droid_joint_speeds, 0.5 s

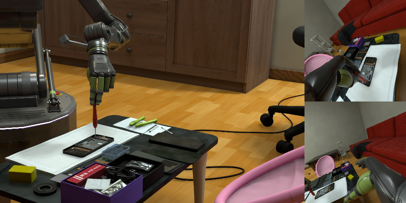R joints 30 38 -24 82 101 -42 1, 579 -169 519, 6 86 -50, 97 6 22, 96, tips 15 -12 123, 21 106 124, 4 106 125, -13 107 122, -28 104 102. L joints 12 36 -19 105 21 -60 31, 513 262 391, 14 -8 -99, -99 -3 -14, 0, tips 14 -40 124, 24 -56 126, 6 -54 125, -11 -43 56, -22 -42 51. Torso joints 13. Camera 1878 70 796, -93 25 -28, 25 97 2

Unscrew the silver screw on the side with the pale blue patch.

[0.00, 0.00, 0.00, 0.00, 0.00, 0.00, 0.00, 0.00, 0.000, 0.000, 0.000, 0.000, 0.000, 0.000, 0.000, 0.000, 0.000, 0.000, 0.000, 0.000, 0.000, 0.000, 0.000, 0.03, -0.51, 0.02, 0.01, -1.00, -0.63, 0.75, 1.00, 0.000, 0.000, 0.000, 0.000, 0.000, 0.000, 0.000, 0.000, 0.000, 0.000, 0.000, 0.000, 0.000, 0.000, 0.000, 0.000]
